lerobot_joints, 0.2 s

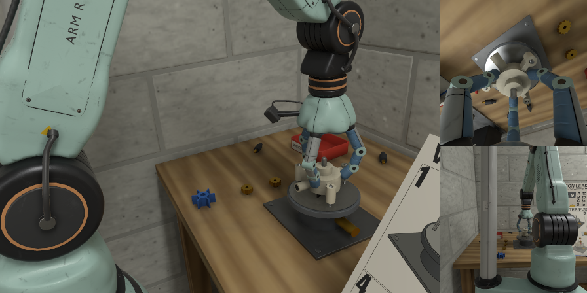R joints -17 11 115 -3 45 -20, 391 118 102, 0 0 -100, 78 62 0, 54, tips 0 -35 146, 30 17 146, -30 17 146. Torso joints 264. Base. Camera 119 -375 421, 16 89 -42, 97 -21 -9
{"j1.pos": -16.6, "j2.pos": 11.4, "j3.pos": 114.8, "j4.pos": -3.4, "j5.pos": 45.5, "j6.pos": -19.7, "grip.pos": 38, "thumb_x.pos": 0.0, "thumb_y.pos": -34.9, "thumb_z.pos": 145.9, "index_x.pos": 30.0, "index_y.pos": 17.4, "index_z.pos": 146.0, "middle_x.pos": -30.3, "middle_y.pos": 17.1, "middle_z.pos": 145.7, "t1.pos": 263.5, "forward.pos": 0.0, "left.pos": 0.0, "turn_left.pos": 0.0}

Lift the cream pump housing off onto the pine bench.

{"j1.pos": -16.8, "j2.pos": 8.3, "j3.pos": 112.5, "j4.pos": -3.2, "j5.pos": 50.9, "j6.pos": -20.0, "grip.pos": 27, "thumb_x.pos": 0.0, "thumb_y.pos": -19.7, "thumb_z.pos": 140.8, "index_x.pos": 10.1, "index_y.pos": 5.2, "index_z.pos": 137.9, "middle_x.pos": -10.3, "middle_y.pos": 6.1, "middle_z.pos": 138.8, "t1.pos": 263.6, "forward.pos": -0.2, "left.pos": -0.1, "turn_left.pos": 0.0}
